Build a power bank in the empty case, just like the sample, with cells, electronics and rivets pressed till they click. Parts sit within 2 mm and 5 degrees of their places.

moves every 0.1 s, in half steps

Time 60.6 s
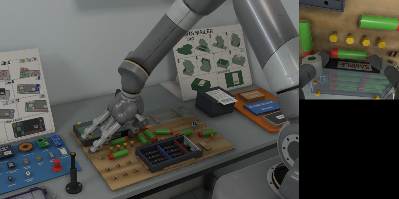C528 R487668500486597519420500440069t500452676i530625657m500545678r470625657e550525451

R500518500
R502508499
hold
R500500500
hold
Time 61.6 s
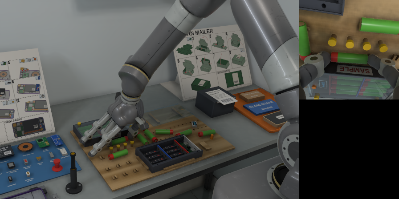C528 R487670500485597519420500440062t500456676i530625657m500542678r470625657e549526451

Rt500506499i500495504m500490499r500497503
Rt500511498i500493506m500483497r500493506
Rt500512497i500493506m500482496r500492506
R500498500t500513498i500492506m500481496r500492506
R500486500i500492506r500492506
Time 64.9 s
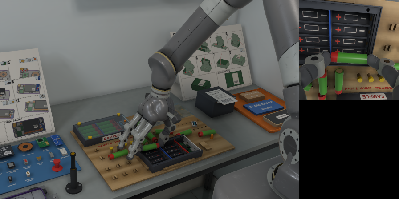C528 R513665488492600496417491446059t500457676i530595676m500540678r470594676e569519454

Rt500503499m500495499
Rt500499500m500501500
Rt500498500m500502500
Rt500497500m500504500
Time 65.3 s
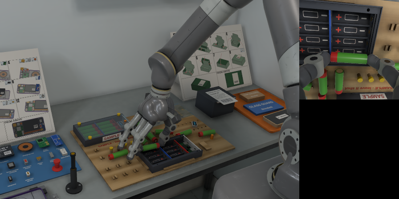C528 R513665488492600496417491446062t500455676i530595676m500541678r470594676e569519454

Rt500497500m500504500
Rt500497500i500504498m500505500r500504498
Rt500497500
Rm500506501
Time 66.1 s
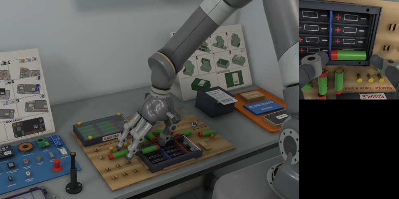C528 R513665487492600496417491446072t500452676i530599674m500547678r470598674e569519454

R500482500
R505468502t500501500i500505498r500505498
R532460521501504497500i500514492r500512493
R562462541501506497500i500519488r500520488
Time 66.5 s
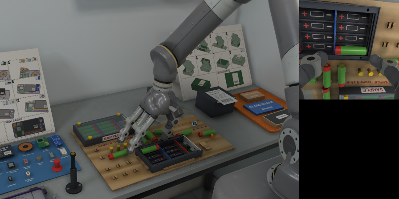C528 R516658489493600496416492447071t500451676i530604672m500546678r470602672e572516451

R586476555501508497500i500516489r500516490
R597488563501510497500i500513490r500511493
R601496565501510497500i500508494r500508494
R602500567501510497500i500505496r500507495
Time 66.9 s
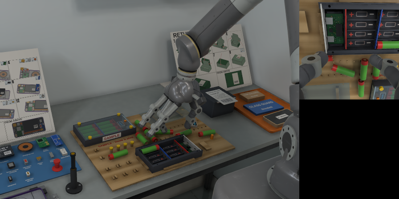C528 R536654503494600497412494452071t500452676i530622659m500546678r470619661e583515451

R602504567501510497500
R600508563501510497500i500500499r500503498
R587510557503510496500i500502498
R569512546503508496500i500504496
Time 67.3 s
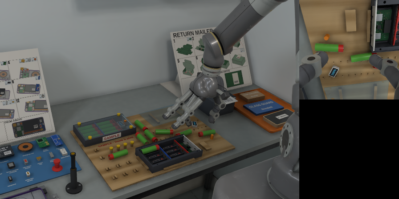C528 R556656515495600498409495458071t500452676i530621660m500546678r470625657e592518455

R544510530501504497500r500501499
R525508516
R510508506
R501506502
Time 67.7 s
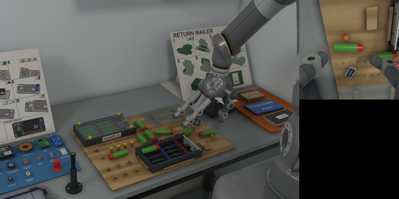C528 R565658521496600498408496461071t500452676i530621660m500546678r470623658e594520457

hold
hold
hold
R500514500
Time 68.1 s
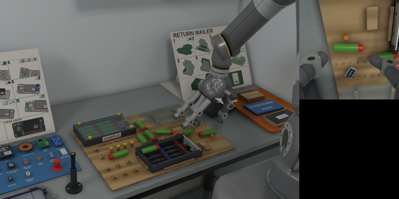C528 R565659521497600499408496461071t500452676i530621660m500546678r470623658e594520457

R497530499
R497540499500502500500
R500540500
R502530499
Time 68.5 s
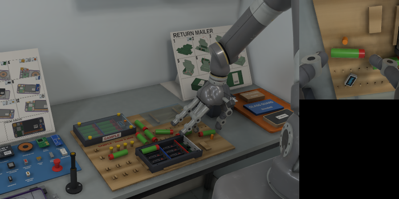C528 R564666521497600498408496462071t500452676i530621660m500546678r470623658e593524462

R500518500
R500508500
hold
R500500500
hold
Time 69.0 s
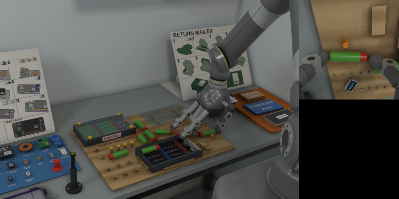C528 R564669521497600499408496462071t500452676i530621660m500546678r470623658e593525463

Rt500504500i500503497m500496500
Rt500505500m500495500
Rt500505500m500495500
Rt500505500i500504496m500495500
Rt500501500m500499500
Rt500504500i500503497m500493499r500500499
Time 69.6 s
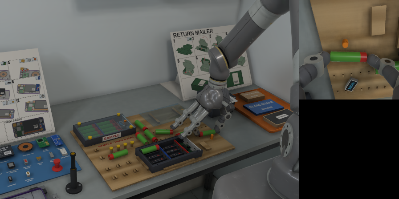C528 R564669521497600499408496462062t500456676i530620661m500542678r470623658e593525463

Rt500508498i500499500m500486497r500497503
Rt500512498i500496503m500481496r500493506
R500496500i500494505r500492506
R500482500t500513498i500495503m500481496r500491507
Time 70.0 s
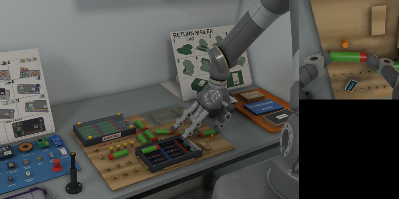C528 R564669521497600499408496462059t500457676i530613667m500540678r470617664e593525463

R499464498i500497502r500493505
R494438494500510500500i500497502r500493505
R487420489500524500500i500493504r500496502
R471434477500548500500i500494503r500497502
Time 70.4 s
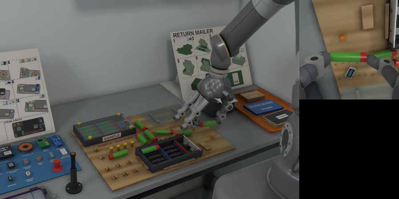C528 R563659521496600499406496467059t500457676i530610669m500540678r470609670e592518455

R458462466498572501500
R452480463498582501500i500495503r500495503
R452486463499586503500i500493503r500497502
R451490461499586503500
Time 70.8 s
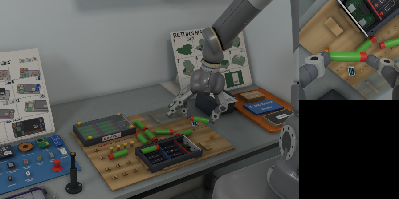C528 R553650512495600502405495530059t500457676i530601674m500540678r470604672e583512446

R451494461501584502500r500499500
R452496463501582502500i500497501r500500499
R453498462501582502500r500499500
R454500464500580500500r500496502
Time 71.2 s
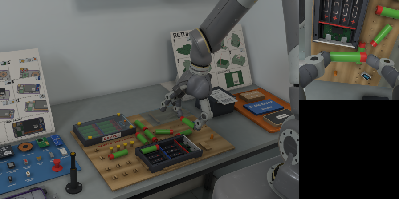C528 R543649505496600505436494576059t500457676i530596675m500540678r470603672e573508439

R454502464500578500500r500494503
R454504464501578502500
R454506464503578501500
R453508465502578499500r500496501
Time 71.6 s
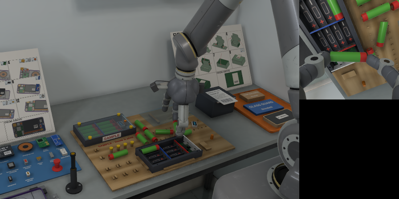C528 R533650497499600507492493599059t500457676i530595676m500540678r470598675e563507432

R452510463502580499500
R453514465502582499500
R452518463502584499500
R454524466502578499500
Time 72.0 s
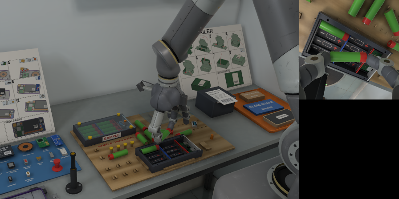C528 R521653488506600507559491580059t500457676i530595676m500540678r470595676e551510427

R461528471502566499500
R472530479500548500500
R484526488501526502500
R495518496501512502500
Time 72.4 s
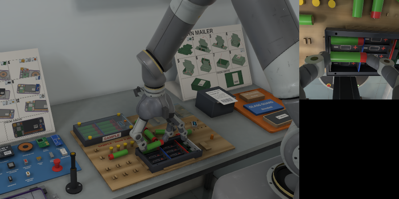C528 R515659483508600505584490553059t500457676i530595676m500540678r470595676e541514425

R499510498
R500504500
hold
hold
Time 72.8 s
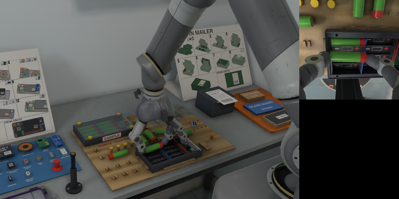C528 R515661483508600505585491551059t500457676i530595676m500540678r470595676e540515426

R502504499500500500500
R503510501
R503512501
R500508500
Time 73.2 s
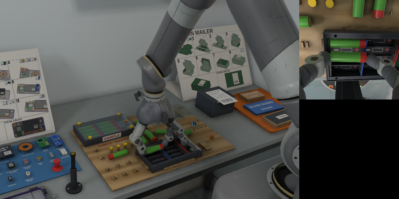C528 R515663483508600505585491551059t500457676i530595676m500540678r470595676e540516427

R496504497
R496504497498500501500
R500506500492500511500
R505508502488500520500
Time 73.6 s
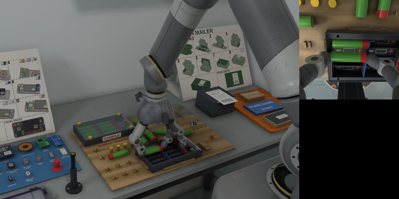C528 R515664482502600501586498552059t500457676i530595676m500540678r470595676e542516429

R506504503493502516500
hold
R496502497498500501500
hold
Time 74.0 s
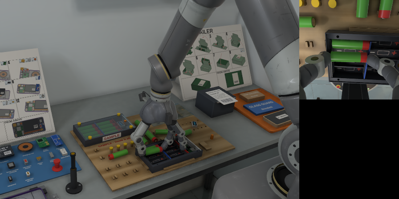C528 R515664483497600499586503551059t500458676i530595676m500540678r470595676e546515433

hold
Rt500509499m500486498
Rt500503500m500495500
Rt500499500m500501500
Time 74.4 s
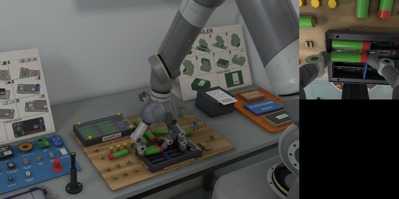C528 R515664483497600498586503551061t500457676i530595676m500541678r470595676e546515434

Rt500498500m500502500
Rt500496500m500503500
Rt500496500m500503500
Rt500496500i500502499r500502499
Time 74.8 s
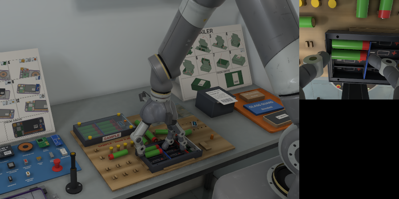C528 R515664483497600498586503551066t500454676i530595676m500544678r470595676e546515434

Ri500503499
hold
R500498500i500501500
R500494500i500511494r500512494
R501484502i500517490r500516491
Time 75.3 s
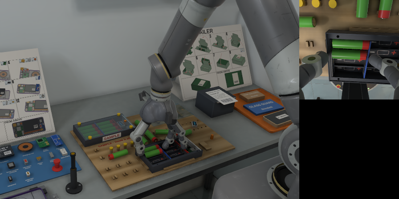C528 R515664483497600498586503551070t500452676i530599674m500545678r470598674e546515433

R504474507500502500500i500519488r500521488
R511470533501512497500i500515489r500517488
R518472561503520496500i500511491r500512491
R525480582503526496500i500508494r500505495
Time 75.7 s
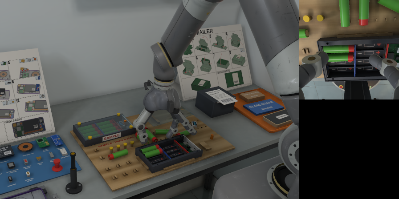C528 R518657492499600500591501541070t500452676i530621660m500545678r470619662e547514433

R529488594500532496500r500503497
R531494597500532496500r500503497
R528500592503530496500r500503497
R526504575503526496500r500507494
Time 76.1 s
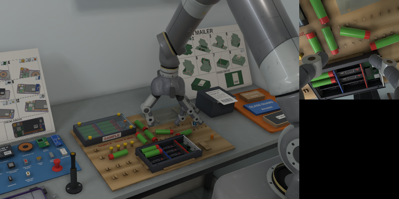C528 R525656513502600500598498518070t500452676i530624657m500545678r470617663e545520441

R518506556503520496500
R512508537502512499500
R505508518502504499500
R503506505502502499500
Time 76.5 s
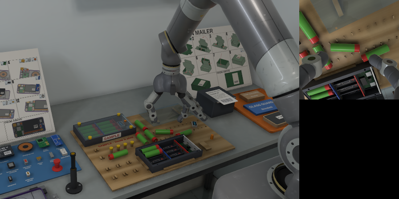C528 R527658519504600500599496511070t500452676i530624657m500545678r470624658e543525446

R500504500
hold
hold
hold
R499516498
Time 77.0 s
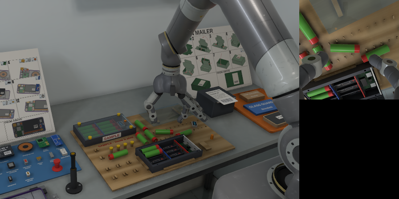C528 R527658520504600500599496510070t500452676i530624657m500545678r470624658e543525446

R499532498
R501540497
R501540497
R500530500
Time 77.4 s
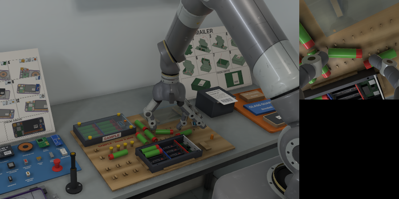C528 R527667519504600500599496510070t500452676i530624657m500545678r470624658e541529449

R500518500
R502508499
hold
hold
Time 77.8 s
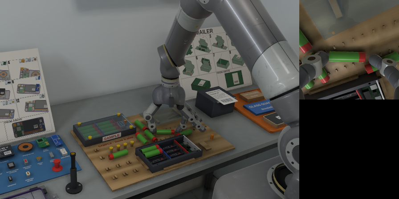C528 R527669519504600500599496510069t500452676i530624657m500545678r470624658e541530450

Rt500504500m500496499
Rt500505500m500495500
Rm500495500
Rt500505500m500495500
Rt500502500m500497500
Rt500506499i500498502m500490498r500498502
Rt500510498i500494505m500483496r500494505
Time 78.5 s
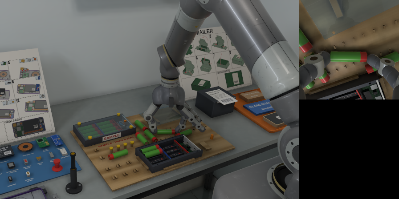C528 R527669519504600500599496510062t500456676i530624657m500541678r470624658e541530450

Rt500512498i500492507m500481496r500490508
R500498500t500513498i500492507m500481496r500491507
R500482500i500492506r500492506
R498464497500498500500i500492506r500492505
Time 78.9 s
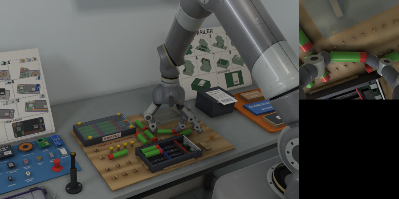C528 R527667519504600500599496510059t500457676i530615665m500540678r470614666e541530450

R496446477500492500500i500493505r500492505
R491438450499484498500i500493504r500492505
R481452421501476497500i500497502r500492505
R476476399502470495500i500497502r500492505
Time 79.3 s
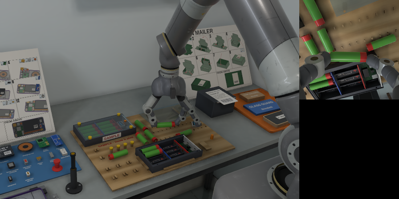C528 R525656509504600501598496522059t500457676i530607671m500540678r470604672e544519439

R474496388501466493500i500495503r500494503
R475506390502466495500i500497502
R479514402500470496500
R484518422500476496500i500499500r500498501
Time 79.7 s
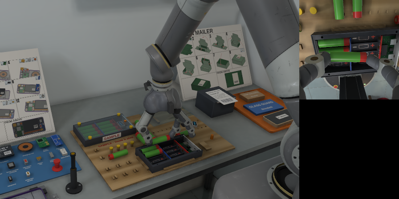C528 R520657485508600505589491545059t500457676i530604673m500540678r470598675e544512425

R489520451499486498500i500500499r500497501
R494518476499494498500
R498512492i500497501
R499506498498500501500i500494503r500499500
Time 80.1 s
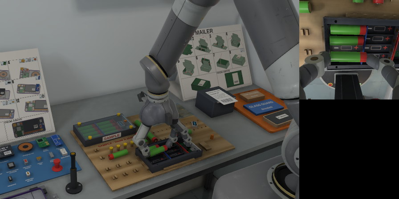C528 R518661478509599505585490551059t500457676i530603672m500540678r470595676e542513423

Ri500493504
hold
R500500500i500496502
hold
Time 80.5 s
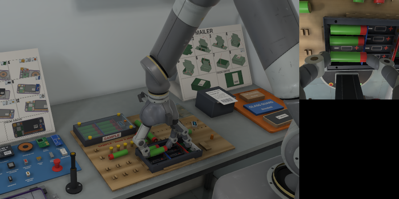C528 R518661478508600505585491551059t500457676i530596676m500540678r470594676e542513423

R500502500
R500506500501502502500
R500508500
R502510499500502500500
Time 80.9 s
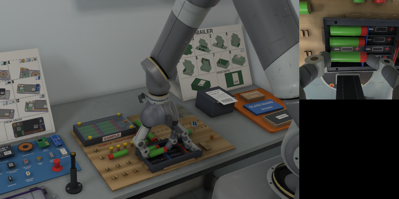C528 R518662478508600505586491551059t500457676i530595677m500540678r470594676e542513424

R500508500
R497504499
R497504499499500503500
R500506500494500510500
